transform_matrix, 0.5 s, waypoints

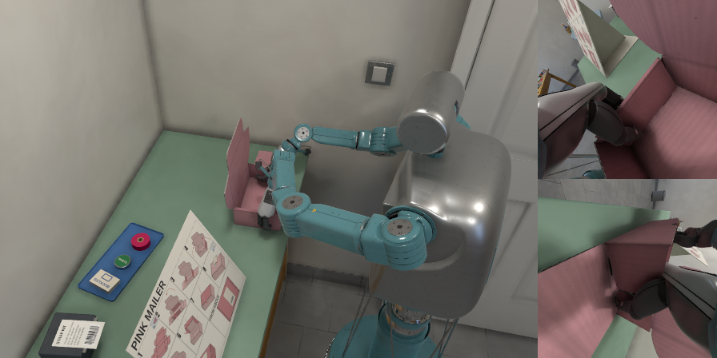R 625 -164 840, 74 13 -66, -28 95 -13, 0, tips 15 38 123, 21 50 125, 4 49 124. L 502 33 851, 1 -13 -99, 6 -99 13, 16, tips 16 -26 125, 22 -59 125, 4 -56 123. Base. Camera 19 1036 2085, 32 -66 -68, -90 -44 1
right matrix: -0.614 -0.285 0.736 0.625 -0.285 0.950 0.129 -0.164 -0.736 -0.131 -0.665 0.840; gripper: 0.000; thumb: 0.015 0.038 0.123; index: 0.021 0.050 0.125; middle: 0.004 0.049 0.124
left matrix: 0.998 0.065 0.007 0.502 0.065 -0.990 -0.128 0.033 -0.001 0.128 -0.992 0.851; gripper: 0.016; thumb: 0.016 -0.026 0.125; index: 0.022 -0.059 0.125; middle: 0.004 -0.056 0.123
base: 0.000 0.000 0.000

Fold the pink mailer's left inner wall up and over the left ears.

right matrix: -0.607 -0.289 0.740 0.625 -0.292 0.948 0.130 -0.164 -0.739 -0.137 -0.660 0.832; thumb: 0.015 0.076 0.100; index: 0.018 0.026 0.111; middle: 0.004 0.044 0.122
left matrix: 0.998 0.061 0.000 0.502 0.061 -0.998 -0.020 0.029 -0.001 0.020 -1.000 0.839; gripper: 0.017; thumb: 0.016 -0.032 0.123; index: 0.021 -0.061 0.124; middle: 0.005 -0.062 0.125
